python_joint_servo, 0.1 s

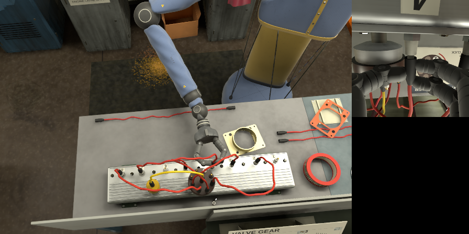R joints 63 53 -108 102 42 -12 -23, 895 -173 131, 86 52 1, -52 86 2, 9, tips 0 -17 157, 15 15 160, -15 13 160. Torso joints 764. Base. Camera 1238 -183 1350, -38 -17 -91, -34 94 -3
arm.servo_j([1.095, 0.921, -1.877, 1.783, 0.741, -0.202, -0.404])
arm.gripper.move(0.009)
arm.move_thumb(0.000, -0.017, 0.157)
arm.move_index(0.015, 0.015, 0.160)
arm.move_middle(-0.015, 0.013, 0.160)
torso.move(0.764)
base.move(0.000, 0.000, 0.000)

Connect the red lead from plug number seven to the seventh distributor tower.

arm.servo_j([1.094, 0.920, -1.876, 1.781, 0.743, -0.201, -0.405])
arm.gripper.move(0.003)
arm.move_thumb(0.000, -0.017, 0.156)
arm.move_index(0.015, 0.016, 0.158)
arm.move_middle(-0.015, 0.016, 0.158)
